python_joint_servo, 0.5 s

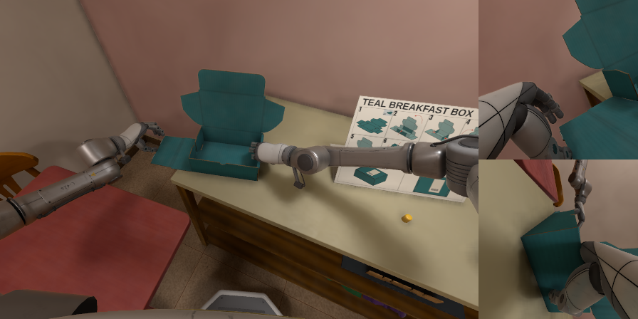R joints 59 44 -94 83 -78 -9 105, 649 -38 31, 68 14 -72, -1 98 19, 4, tips 17 42 132, 25 62 134, 6 63 135, -12 65 131. L joints 19 57 -45 86 23 0 51, 684 370 34, 39 -36 -85, -86 19 -48, 48, tips 13 -18 134, 25 -82 135, 7 -82 135, -12 -82 132. Torso joints 772. Base. Head 4 52. Camera 126 8 664, 61 4 -79, 7 -100 0
right.servo_j([1.037, 0.775, -1.645, 1.457, -1.356, -0.151, 1.826])
right.gripper.move(0.004)
right.move_thumb(0.017, 0.042, 0.132)
right.move_index(0.025, 0.062, 0.134)
right.move_middle(0.006, 0.063, 0.135)
right.move_ring(-0.012, 0.065, 0.131)
left.servo_j([0.336, 1.002, -0.793, 1.504, 0.399, -0.003, 0.884])
left.gripper.move(0.048)
left.move_thumb(0.013, -0.018, 0.134)
left.move_index(0.025, -0.082, 0.135)
left.move_middle(0.007, -0.082, 0.135)
left.move_ring(-0.012, -0.082, 0.132)
torso.move(0.772)
base.move(0.000, 0.000, 0.000)
head.move(0.070, 0.909)

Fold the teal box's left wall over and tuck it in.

right.servo_j([1.013, 0.761, -1.629, 1.430, -1.426, -0.151, 1.860])
right.gripper.move(0.000)
right.move_thumb(0.019, 0.063, 0.123)
right.move_index(0.023, 0.049, 0.129)
right.move_middle(0.006, 0.056, 0.132)
right.move_ring(-0.012, 0.063, 0.130)
left.servo_j([0.322, 0.994, -0.720, 1.673, 0.392, -0.143, 0.949])
left.gripper.move(0.043)
left.move_thumb(0.014, -0.022, 0.134)
left.move_index(0.024, -0.081, 0.135)
left.move_middle(0.007, -0.082, 0.136)
torso.move(0.771)
